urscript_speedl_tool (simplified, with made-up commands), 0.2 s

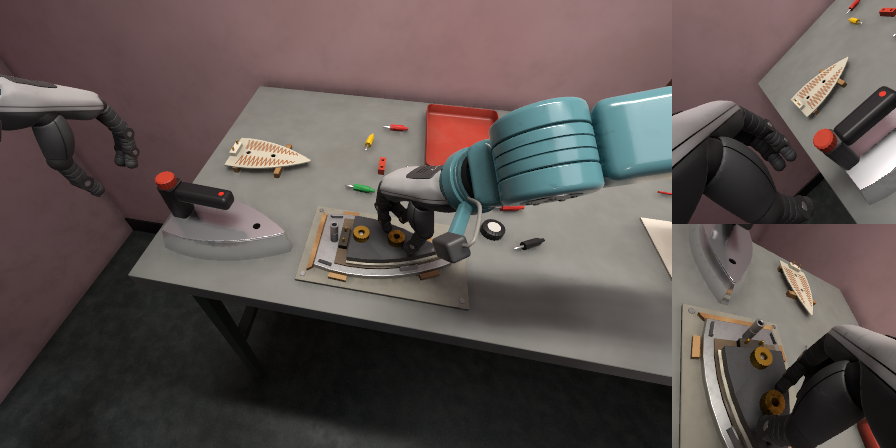R 87 353 270, 1 100 -1, -58 1 81, 16, tips 15 25 124, 16 68 126, 7 43 74. L -286 267 305, 0 100 0, -25 0 -97, 38, tips 15 -20 125, 24 -73 126, 7 -74 126. Base. Camera 1205, 0 77 63, 100 0 0

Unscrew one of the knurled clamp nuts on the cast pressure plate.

right: speedl(in_tool([0.000, 0.002, 0.001, -0.02, 0.01, 2.02]), a=5)
right: rq_move(214)
right: set_thumb([0.000, 0.000, 0.000])
right: set_index([0.000, 0.000, 0.000])
right: set_middle([0.000, 0.000, 0.000])
left: speedl(in_tool([0.000, 0.000, 0.000, 0.00, 0.00, 0.00]), a=5)
left: rq_move(153)
left: set_thumb([0.000, 0.000, 0.000])
left: set_index([0.000, 0.000, 0.000])
left: set_middle([0.000, 0.000, 0.000])
set_base([0.000, 0.000, 0.00])
